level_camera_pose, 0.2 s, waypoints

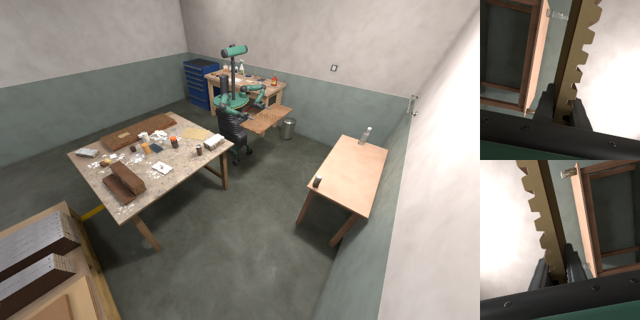R 177 1123 2020, 76 0 -64, 0 100 0, 17. L 434 1125 2329, 77 0 -64, 0 -100 0, 17. Base. Camera 2123, 0 67 74, 100 0 0
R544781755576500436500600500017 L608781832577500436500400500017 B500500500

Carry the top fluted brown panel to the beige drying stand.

R544780755576497435503600498000 L609780832577497436497400502000 B544501500
